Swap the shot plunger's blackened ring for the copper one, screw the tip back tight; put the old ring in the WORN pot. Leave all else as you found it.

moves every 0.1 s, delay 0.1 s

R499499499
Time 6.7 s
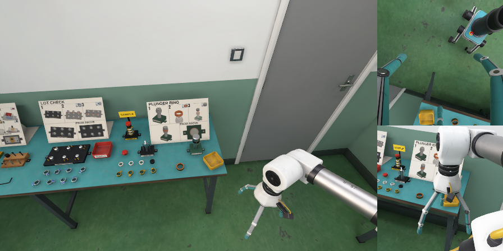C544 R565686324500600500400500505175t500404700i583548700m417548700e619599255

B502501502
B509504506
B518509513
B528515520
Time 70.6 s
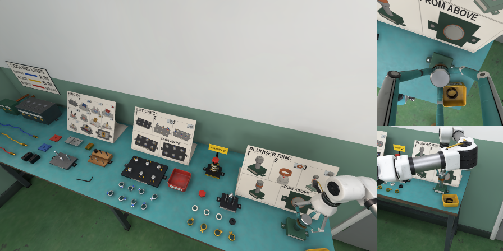C544 R629719330499600500580501440042t500473698i524514699m476513699e642643241

R498498498500580500500
R498498498500581500500e500501501
R498498499500581500500
R498498499500580500500i482494495m515490496
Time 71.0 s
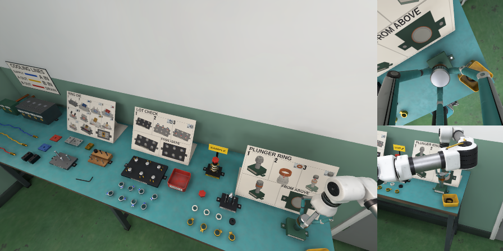C544 R629719330500600501509501400042t500473698i524514699m477513699e642643241

R498498499500580500500
R498498499500580500500e500500501
R498498499500580500500
R498498499500580500500
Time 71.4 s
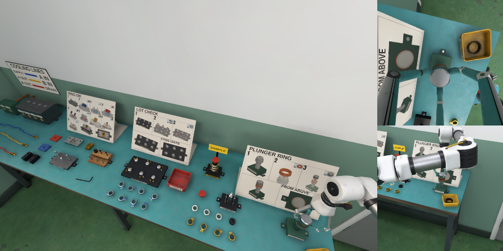C544 R629719330500600500432500426042t500473698i523514699m476513699e642642241

R498498499500577500500t500508498i487495496m511493496
R498498499500558500500t500503499i496498499m504498499
R498498499500533500500t500499500i501500500m500501500
R498498499500494500500t500499500i501501500m499501500
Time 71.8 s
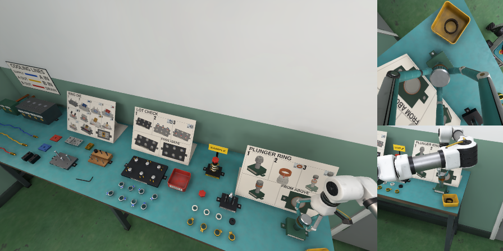C544 R629719330500600500400500497042t500472698i523514699m476513699e642642242

R499498499500461500500t500499500i501502500m499501500e501505499
R499498499500437500500t500498500i502502500m498501500
R499499499500426500500t500495500i505503500m494503500
R499499499500422500500t500492501i506503501m494504500
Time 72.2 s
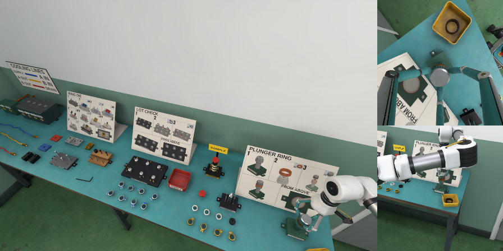C544 R629719330500600500403500477047t500469699i525516699m474514699e642642242

R499499499500421500500t500495501
R499499498501420500500i503501500e501505499
R499499499501420500500
R499499499500420500500i501500500e501506500
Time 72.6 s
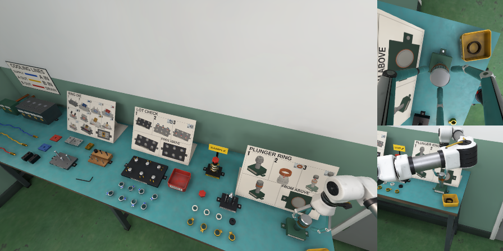C544 R629719330500600500451500413061t500463699i531518700m468518699e642642242

R499498499500420500500
R499498499500420500500
R499498498500420500500
R499498498500420500500
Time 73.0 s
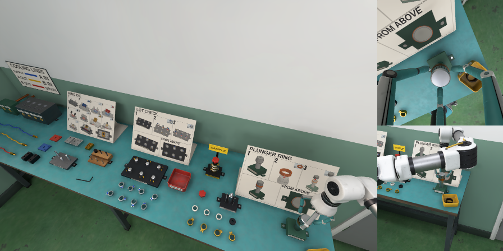C544 R629719330500600500532500405061t500463699i532519700m468518699e642643242

R499498499500420500500e501504500
R498499499500420500500
R499499499500420500500
R499499499500420500500
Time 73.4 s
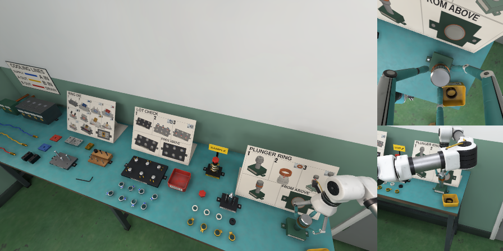C544 R629719330500600499592500460061t500463699i532519700m468518699e642644242

R499498499500420500500
R498498499500420500500
R498498499500420500500e501505499
R498498499500420500500
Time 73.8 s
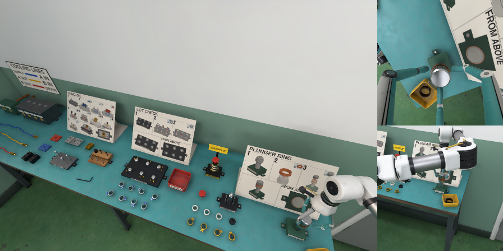C544 R629719330500600499591500541061t500463699i532519700m468518699e642644242

R499499499500424500500t500503500i497499500m502499500
R499499499500442500500t500508500i493496500m507496500
R499499499500464500500t500512500i489494500m510494500
Rt500512500i489494500m511494500
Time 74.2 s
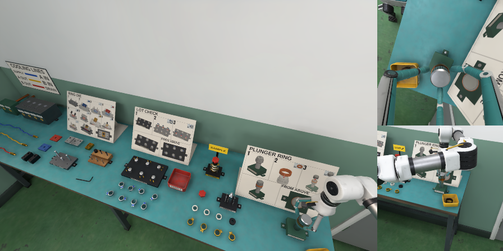C544 R629719330500600500535500594055t500467700i529517700m471517700e643645242

R499498499500493500500t500501499i498498499m503499499
Rt500505498i493495497m510496497
Rt500510497i487491495m516492495
Rt500512497i484490495m518491495
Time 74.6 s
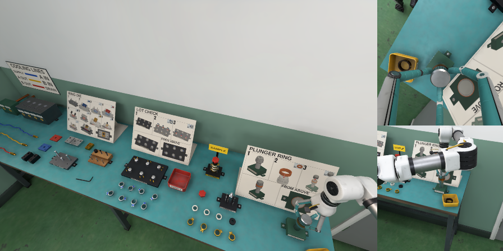C544 R629719330500600500520500598043t500472699i524514699m475514700e643645242

hold
R498498499500504500500t500515495i480488493m521489493
R498498499500523500500t500526491i467480486m534481486
R499498499500546500500t500531488i461477481m541477481
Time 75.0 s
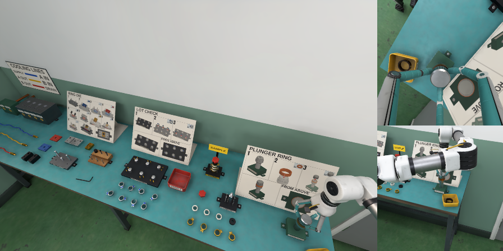C544 R629719330500600500522500598041t500474698i523514699m476514699e642645242

R499498499500565500500i460477481m541475481
R499498499500574500500t500530489e500500500
R499498499500578500500
R499498499500579500500i459478481m539474481
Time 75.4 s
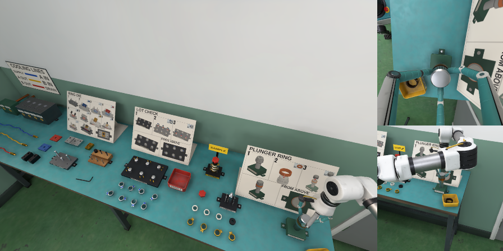C544 R629719330500600499575500566040t500475698i523513699m477515699e642644242

R499497499500580500500e500501501
R499497499500580500500
R499498498500580500500
R499498498500580500500
